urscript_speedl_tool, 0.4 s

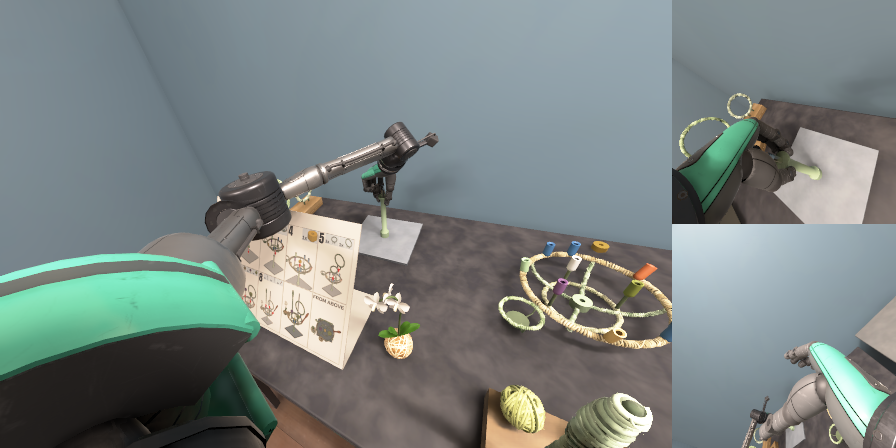R 432 -13 0, -58 -4 81, 81 5 58, 96, tips 15 -12 123, 21 106 124, 4 106 125, -13 107 122, -28 104 102. L 86 369 624, 0 100 0, 42 0 -91, 13, tips 15 -31 125, 24 -60 125, 7 -60 126, -10 -40 66, -22 -39 59. Base. Head 48 28. Camera 522, -9 57 81, 99 15 0

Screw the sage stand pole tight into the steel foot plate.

speedl(in_tool([0.000, 0.000, 0.000, 0.00, 0.00, 0.00]), a=5) # right
rq_move(0) # right
set_thumb([0.000, 0.000, 0.000]) # right
set_index([0.000, 0.000, 0.000]) # right
set_middle([0.000, 0.000, 0.000]) # right
set_ring([0.000, 0.000, 0.000]) # right
set_little([0.000, 0.000, 0.000]) # right
speedl(in_tool([0.001, 0.002, -0.001, -0.01, -0.01, 0.47]), a=5) # left
rq_move(255) # left
set_thumb([0.004, -0.042, -0.017]) # left
set_index([-0.003, 0.015, -0.008]) # left
set_middle([-0.003, 0.015, -0.009]) # left
set_ring([0.000, 0.000, -0.008]) # left
set_little([0.002, 0.000, -0.008]) # left
set_base([0.000, 0.000, 0.000])
set_head([0.00, 0.00])
